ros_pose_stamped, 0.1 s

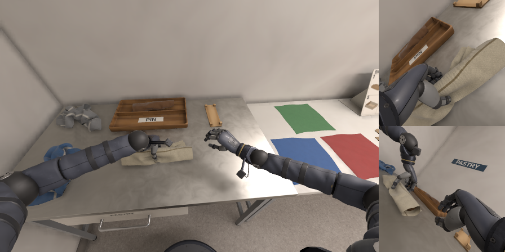R 542 -141 937, 52 56 -64, 43 47 77, 20, tips 15 29 124, 21 64 126, 4 65 125, -13 65 122, -27 67 109. L 547 110 880, -8 1 -100, -99 13 8, 46, tips 16 -16 125, 21 -76 126, 4 -77 126, -13 -77 122, -29 -76 111. Base. Head -6 46. Camera 130 -8 1481, 69 -7 -72, -10 -100 0
right_pose: {position: {x: 0.5417, y: -0.1414, z: 0.9368}, orientation: {x: 0.329, y: 0.844, z: 0.393, w: 0.156}}
right_gripper: {position: 0.0199}
right_thumb: {thumb_x: 0.0153, thumb_y: 0.0294, thumb_z: 0.1241}
right_index: {index_x: 0.0209, index_y: 0.0640, index_z: 0.1255}
right_middle: {middle_x: 0.0042, middle_y: 0.0646, middle_z: 0.1254}
right_ring: {ring_x: -0.0128, ring_y: 0.0647, ring_z: 0.1216}
right_little: {little_x: -0.0275, little_y: 0.0668, little_z: 0.1094}
left_pose: {position: {x: 0.5472, y: 0.1102, z: 0.8796}, orientation: {x: 0.658, y: -0.752, z: -0.029, w: 0.027}}
left_gripper: {position: 0.0459}
left_thumb: {thumb_x: 0.0159, thumb_y: -0.0158, thumb_z: 0.1248}
left_index: {index_x: 0.0212, index_y: -0.0765, index_z: 0.1261}
left_middle: {middle_x: 0.0036, middle_y: -0.0770, middle_z: 0.1261}
left_ring: {ring_x: -0.0128, ring_y: -0.0766, ring_z: 0.1222}
left_little: {little_x: -0.0286, little_y: -0.0757, little_z: 0.1109}
base: {forward: 0.0000, left: 0.0000, turn_left: 0.000}
head: {pan: -0.099, tilt: 0.801}

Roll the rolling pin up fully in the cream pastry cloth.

right_gripper: {position: 0.0202}
right_thumb: {thumb_x: 0.0152, thumb_y: 0.0293, thumb_z: 0.1241}
right_index: {index_x: 0.0206, index_y: 0.0645, index_z: 0.1247}
right_middle: {middle_x: 0.0042, middle_y: 0.0648, middle_z: 0.1255}
right_little: {little_x: -0.0279, little_y: 0.0673, little_z: 0.1090}
left_pose: {position: {x: 0.5472, y: 0.1102, z: 0.8799}, orientation: {x: 0.658, y: -0.752, z: -0.029, w: 0.027}}
left_gripper: {position: 0.0637}
left_thumb: {thumb_x: 0.0148, thumb_y: -0.0078, thumb_z: 0.1237}
left_index: {index_x: 0.0212, index_y: -0.0869, index_z: 0.1246}
left_middle: {middle_x: 0.0036, middle_y: -0.0860, middle_z: 0.1251}
left_ring: {ring_x: -0.0128, ring_y: -0.0844, ring_z: 0.1213}
left_little: {little_x: -0.0276, little_y: -0.0867, little_z: 0.1089}
head: {pan: -0.100, tilt: 0.803}
